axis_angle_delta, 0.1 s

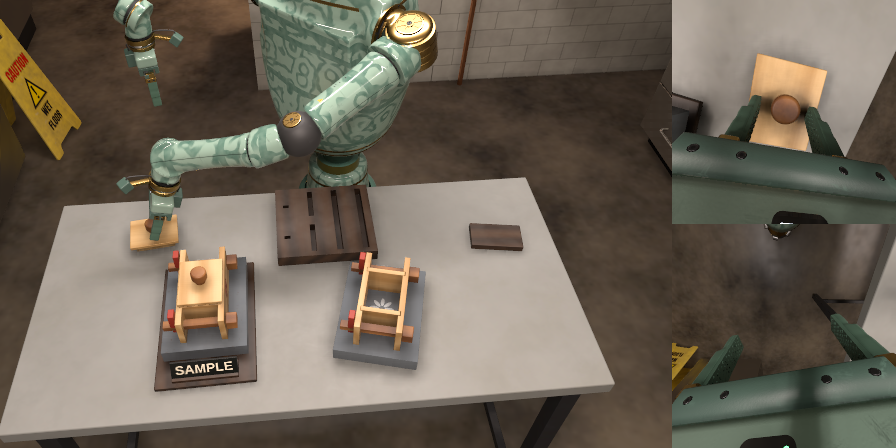R 329 -340 1047, 0 0 -100, 51 86 0, 110. L 567 -87 905, 28 -21 -94, -61 -79 0, 56. Base. Camera 1038 862 1968, -52 -43 -74, -64 77 0

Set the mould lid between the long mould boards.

right position: 0.0 0.0 0.0
left position: 0.0 0.0 0.0; gripper: 1.6
base: 0.0 0.0 0.0
